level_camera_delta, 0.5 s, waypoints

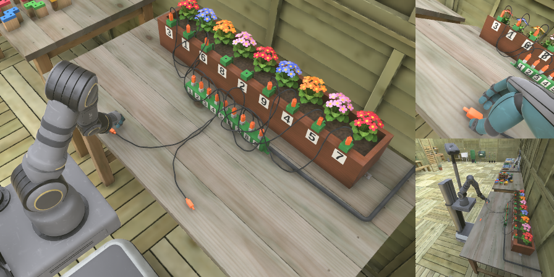R -331 1009 821, -23 95 20, 65 0 76, 28, tips 13 18 104, 18 59 105, 3 58 105. Base. Camera 1035, 0 79 61, 100 0 0

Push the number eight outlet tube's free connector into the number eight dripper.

R499515499500497500485t500507500i500491500m500492500
